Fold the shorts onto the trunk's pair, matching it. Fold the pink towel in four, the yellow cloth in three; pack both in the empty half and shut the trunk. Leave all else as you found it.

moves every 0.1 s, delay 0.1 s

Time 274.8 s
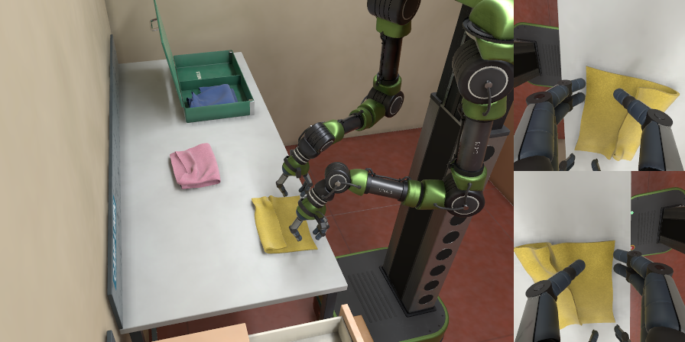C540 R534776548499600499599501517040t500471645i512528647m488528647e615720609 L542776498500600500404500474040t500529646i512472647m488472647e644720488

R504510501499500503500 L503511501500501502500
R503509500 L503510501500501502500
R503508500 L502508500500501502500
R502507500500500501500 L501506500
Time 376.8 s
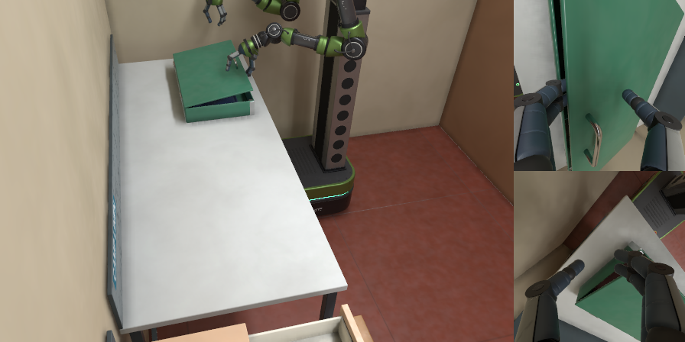C540 R449739826500600500588500453042t500469646i512529647m488529647e542722824 L479753721454588489415452479069t500543646i512457647m488457646e603714707

L501507500501500496500t500504500i500494500m500494500
L500506500501500496500t500503500i500496500
L501506500t500504500i500496500m500496500
L501505500501500498500
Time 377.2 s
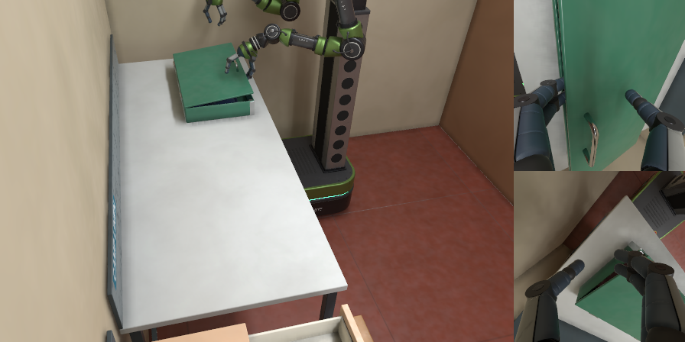C540 R449739826500600500588500453042t500469646i512529647m488529647e542722824 L479756721458590490412457478081t500547646i512450647m488449646e601715708

L503505501
L504504501500500499500i500501500m500501500
L504504501i500502500m500503500
L504503501i500503500m500504500
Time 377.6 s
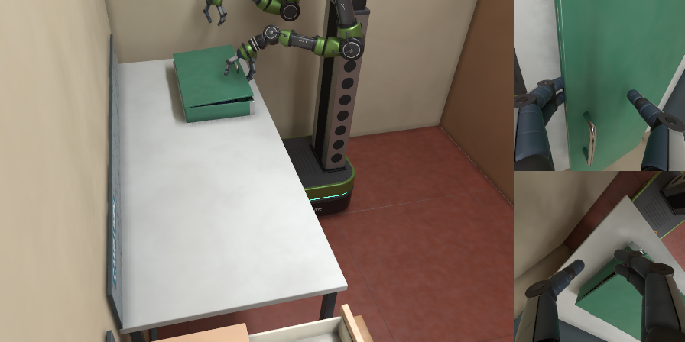C540 R449739826500600500588500453042t500469646i512529647m488529647e542722824 L480758721460591490412459478086t500550646i512447647m488447646e601715709

L504503501m500504500
L504502501i500504500m500504500
L503502501m500504500
L502502501i500504500m500504500
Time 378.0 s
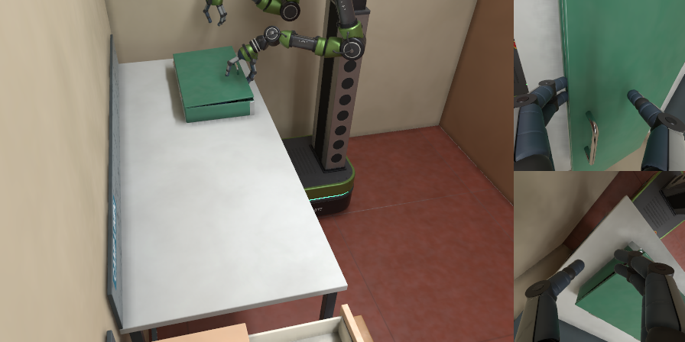C540 R449739826500600500588500453042t500469646i512529647m488529647e542722824 L481759721460591490411459478084t500550646i512449646m488449646e602715708

L502502501m500504500
L502502500
L502502500i500503500
L502502500m500503501
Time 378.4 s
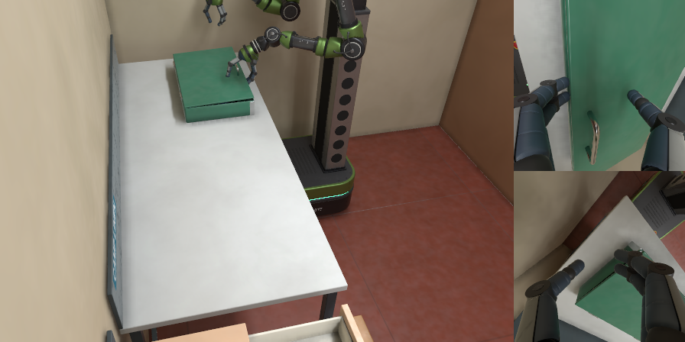C540 R449739826500600500588500453042t500469646i512529647m488529647e542722824 L481760721460591490411459478083t500550646i512450646m488450646e602715708

L502502501
hold
L502502501m500504500
Lm500503500
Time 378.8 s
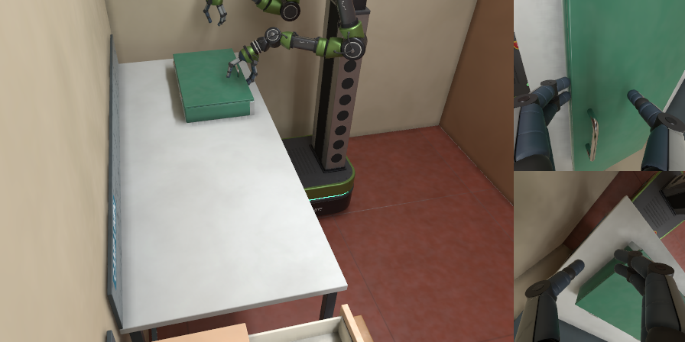C540 R449739826500600500588500453042t500469646i512529647m488529647e542722824 L482761721460591490411459478082t500550646i512451646m488451647e603715707

L503501500
L504501501
L506499501i500499500m500501500
L507497502m500499500
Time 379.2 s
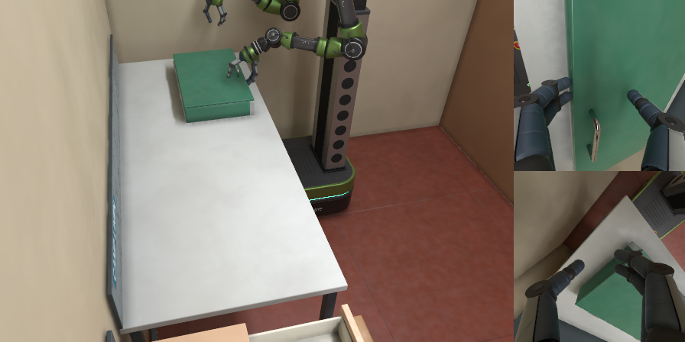C540 R449739826500600500588500453042t500469646i512529647m488529647e542722824 L482762721460591490411459478080t500550646i512453646m488453647e603714707

L507496501m500498500
Li500499500
hold
hold
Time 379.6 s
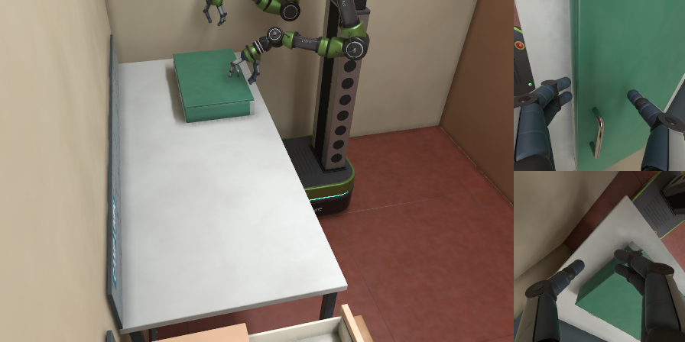C540 R449739826500600500588500453042t500469646i512529647m488529647e542722824 L484761722460591490411459478081t500550646i512452646m488452647e604714706

hold
hold
hold
L501500501
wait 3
L502496501501500499500i500499500m500498500
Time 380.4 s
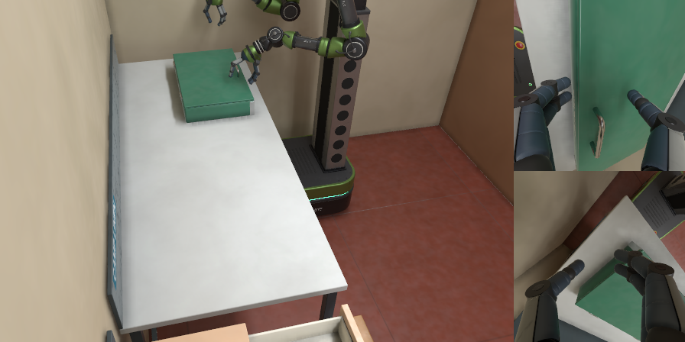C540 R449739826500600500588500453042t500469646i512529647m488529647e542722824 L484761722460591490411459478082t500550646i512452646m488452647e604714706

L504491500501499498500t500502500i500498500m500497500
L506486499502498497500
L507483498502498496500t500503500i500497500m500497500
L508480498502498495500
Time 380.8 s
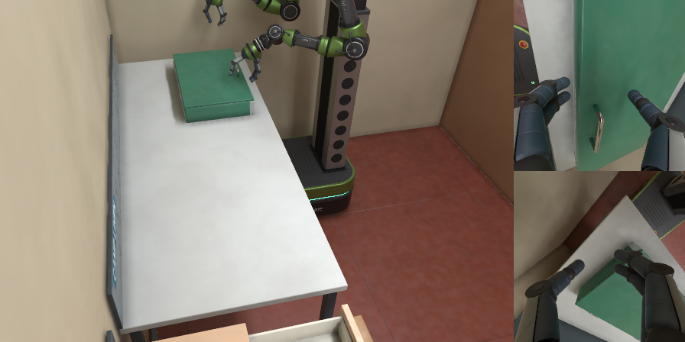C540 R449739826500600500588500453042t500469646i512529647m488529647e542722824 L485758722462592491411461477085t500552646i512450646m488449647e605714706

L509478497502498495500t500503500i500497500m500497500
L510476496502497494500
L511475495503496494500t500503500i500497500m500497500
L511474494503495493500
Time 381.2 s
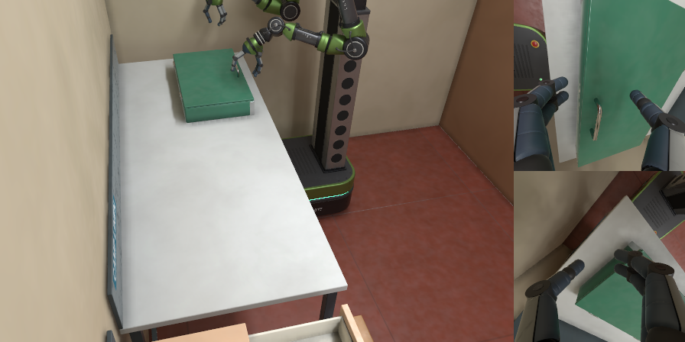C540 R449739826500600500588500453042t500469646i512529647m488529647e542722824 L488751721469595492409468473090t500554646i512447647m488447647e605714707

L511475493503495493500t500503500i500497500m500497500
L511475491503495492500t500502500
L510476491503495492500t500502500i500497500m500498500
L509477491503495493500
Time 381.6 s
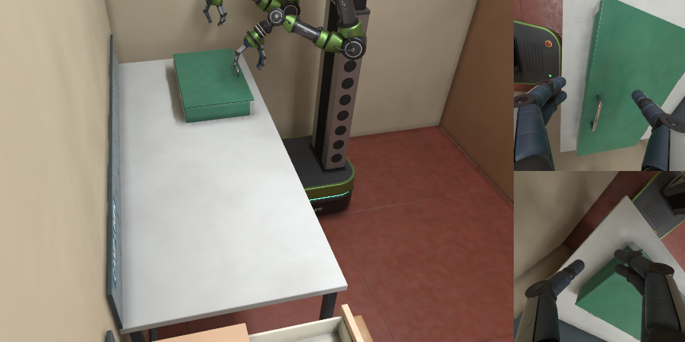C540 R449739826500600500588500453042t500469646i512529647m488529647e542722824 L492742718477597494409476467096t500557646i512445647m488444647e603715709

L509480491503495494500t500502500i500498500m500498500
L508483492502496495500
L507486493501497495500
L505491496501498497500
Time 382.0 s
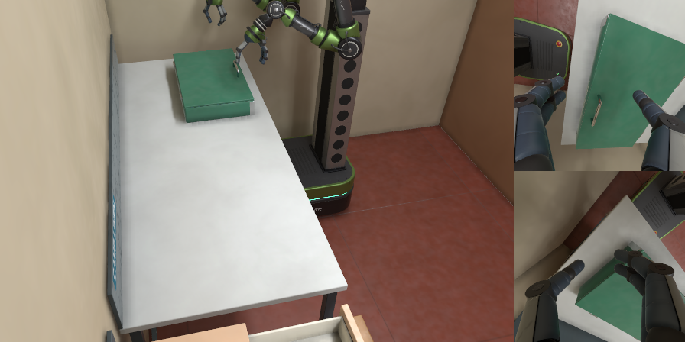C540 R449739826500600500588500453042t500469646i512529647m488529647e542722824 L495736715484599497409484461099t500559646i512443647m488442647e599716712

hold
L502498499
hold
hold
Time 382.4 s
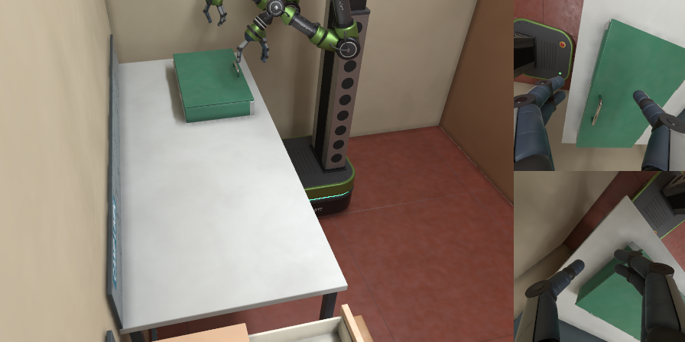C540 R449739826500600500588500453042t500469646i512529647m488529647e542722824 L496734714486599497409486460100t500559646i512443647m488442647e597717713

hold
hold
hold
hold
